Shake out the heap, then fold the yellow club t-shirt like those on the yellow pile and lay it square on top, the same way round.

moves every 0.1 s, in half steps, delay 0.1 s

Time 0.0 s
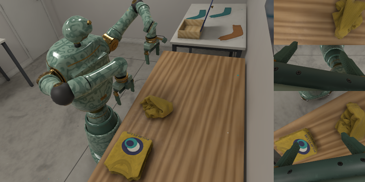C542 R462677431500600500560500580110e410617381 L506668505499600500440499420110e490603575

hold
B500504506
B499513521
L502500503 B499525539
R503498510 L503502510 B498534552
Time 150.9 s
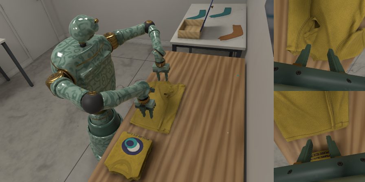C542 R489714424508600496591491459037e437632380 L520712501508600496408509538044e505641574

R525500525500498500500 L520500528500498500500e489496517 B495487496
R524498523 L519498526e489496517 B495488496
R522498520500498500500 L519498522e492496514 B495489496
R520500519500498500500 L516500521500498500500 B495489496
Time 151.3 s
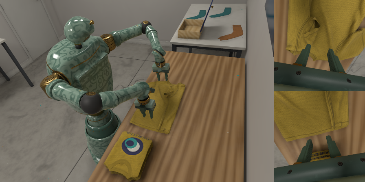C542 R490714424508600496591491459037e434634381 L520712501508600496408508538044e498641572

R519498517 L515498519 B496490497
R516498516 L512498518 B497491497
R516498516499498498500 L511500516 B497492498
R514500513 L510500513 B497493498
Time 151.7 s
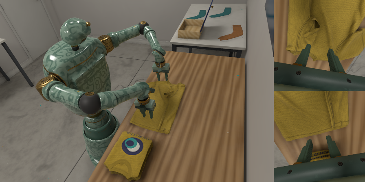C542 R489714424508600496591492459037e433634382 L520712501508600496408508538044e495641571

R510500510 L509500511 B497494498
R507498508 L508498510502498499500 B498495498
R506498506 L505500509 B499497499
R505498504 L503500505 B499498499
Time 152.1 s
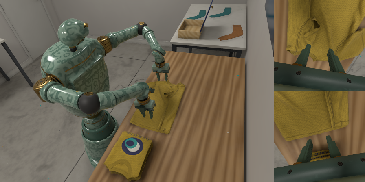C542 R489714423508600496591491459037e432635383 L520712501508600497408508538044e492641570

R502500503
hold
hold
R500498500
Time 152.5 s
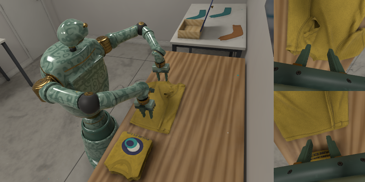C542 R489714424508600496591491459037e432635383 L520712501508600497408508538044e492641570

hold
hold
hold
R490500506 L486500503500498500500
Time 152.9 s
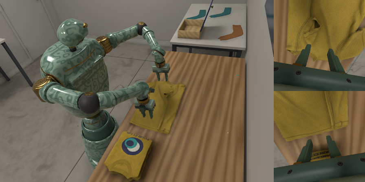C542 R489714424508600496591491459037e432635383 L520712501508600497408508538044e492641569

R476500511501500502500 L470500508501496502500
R462504519502500503500 L452502513502494503500
R454508524503500505500 L437508514500492504500
R447514527503500505500 L427516518501492506500
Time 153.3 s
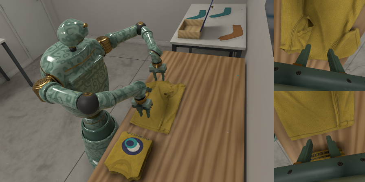C542 R484715427507600497591493459037e431635382 L513712503507600498407507535044e490641572

R443518529503500505500 L424520520501490506500
R442526528502500508500 L426526519501490506500
R446530526502498508500 L426532516501490506500
R449536524503498505500 L433540515501492506500
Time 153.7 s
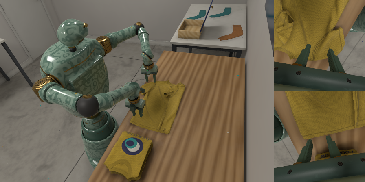C542 R471720433502600499591498459037e430637380 L495718507502600499404502527044e486645578

R452542520502500503500 L439546513503494505500
R459548516 L448554513
R468548513501500502500 L459554509e503512498
R478540510 L472546507
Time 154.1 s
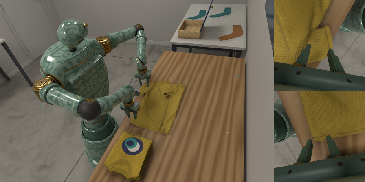C542 R463729436500600500591500459037e430642380 L485728510500600500403500524044e485648578

R488528507 L481532504
R492514502 L492516502
hold
hold
